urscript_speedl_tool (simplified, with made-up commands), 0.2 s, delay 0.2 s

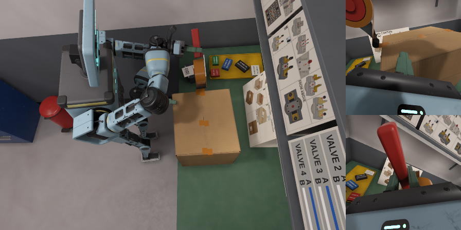R 17 833 705, 98 16 -10, 3 -64 -77, 22. L -127 1011 519, 97 8 -21, -23 35 -91, 0. Base. Camera 2171, -12 91 40, 99 13 0

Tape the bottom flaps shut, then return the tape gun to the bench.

right: speedl(in_tool([0.036, -0.097, -0.008, -0.06, 0.02, -0.30]), a=5)
right: rq_move(255)
left: speedl(in_tool([0.000, 0.000, 0.000, 0.00, 0.00, 0.00]), a=5)
left: rq_move(255)
set_base([0.000, 0.000, 0.00])
